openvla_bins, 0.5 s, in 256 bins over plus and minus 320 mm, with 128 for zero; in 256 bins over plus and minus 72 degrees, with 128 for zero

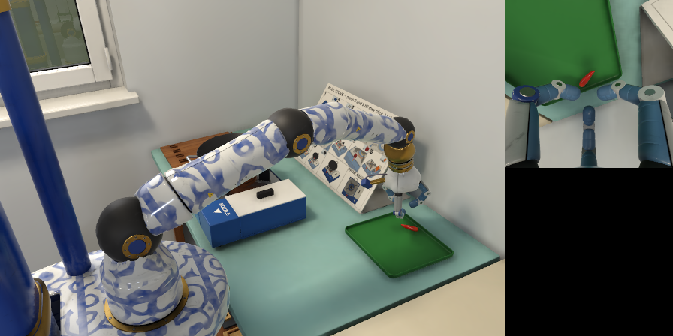R 411 109 1102, 27 77 58, 48 -63 61, 26, tips 0 -21 132, 18 10 132, -18 11 132. Base. Camera 738, -5 -87 -50

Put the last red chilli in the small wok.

133 133 128 128 128 127 47 128 128 128 128 128 128 128 128 128 128 128 128
